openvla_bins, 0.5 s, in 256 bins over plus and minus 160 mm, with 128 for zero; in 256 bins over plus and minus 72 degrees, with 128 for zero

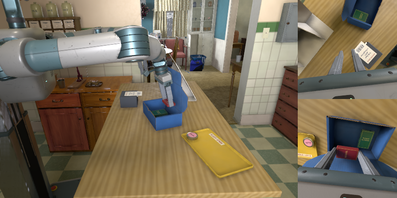R 102 12 1010, 23 87 44, -31 -36 88, 77. L -29 -180 1248, 22 95 21, -67 30 -68, 30. Base. Camera 523, -3 -92 -39

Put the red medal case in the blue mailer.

133 161 141 128 128 128 147 128 128 128 128 128 128 59 128 128 128
